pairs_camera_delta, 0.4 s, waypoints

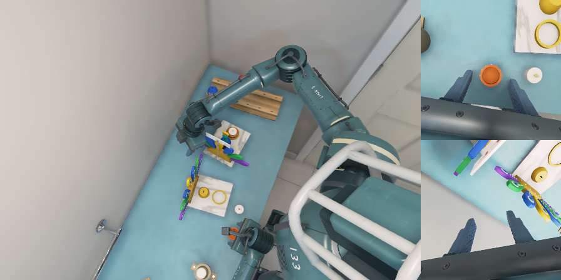R -91 20 1047, -27 45 85, 51 82 -27, 55. L 91 338 1058, -27 21 94, 46 -83 32, 64. Base. Camera 1163, -4 -37 -93

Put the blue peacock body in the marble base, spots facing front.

R: position x=+10 y=-55 z=+34 rotation rx=+2.0 ry=+9.6 rz=+23.6 | L: position x=+0 y=+0 z=+1 rotation rx=+0.0 ry=-0.1 rz=-0.1
